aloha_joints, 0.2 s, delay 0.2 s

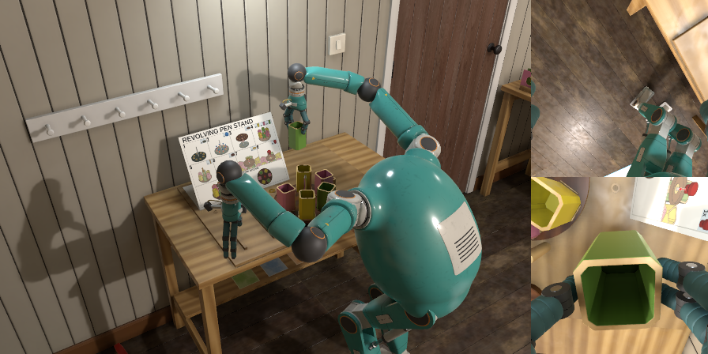R joints 146 44 -82 65 -65 105 -120, 561 -51 1046, -1 0 -100, 100 -8 -1, 53, tips 0 -36 145, 12 35 147, -12 35 147. L joints 116 141 -66 108 -65 110 -53, 262 548 1009, 0 0 -100, 61 -79 0, 126, tips 0 75 145, 12 -74 147, -12 -74 147. Torso joints 331. Base. Camera -673 1273 1998, 61 -57 -55, -69 -72 -3
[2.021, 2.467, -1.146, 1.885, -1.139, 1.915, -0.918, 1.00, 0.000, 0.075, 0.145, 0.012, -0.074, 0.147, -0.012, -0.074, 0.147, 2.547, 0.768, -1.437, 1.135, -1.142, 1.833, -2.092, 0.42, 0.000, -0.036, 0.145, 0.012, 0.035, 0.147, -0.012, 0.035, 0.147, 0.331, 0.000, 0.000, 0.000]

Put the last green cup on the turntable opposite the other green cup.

[2.021, 2.468, -1.146, 1.886, -1.138, 1.915, -0.918, 1.00, 0.000, 0.075, 0.145, 0.012, -0.074, 0.147, -0.012, -0.074, 0.147, 2.537, 0.554, -1.388, 1.089, -1.165, 1.786, -2.184, 0.30, 0.000, -0.024, 0.143, 0.012, 0.025, 0.146, -0.012, 0.027, 0.146, 0.331, 0.000, 0.000, 0.000]
